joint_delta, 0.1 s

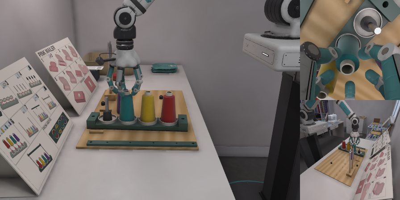R joints -9 43 92 0 44 117, 638 93 151, 0 0 -100, -31 -95 0, 53, tips 0 -34 147, 32 -11 146, 20 28 147, -20 28 146, -33 -11 146. Torso joints 729. Base. Camera 562 1058 471, -1 -94 -35, -100 1 1

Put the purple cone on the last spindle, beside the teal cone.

R526472499503530471503t500499500i502500500m501502500r499501500l499500500 B500500500
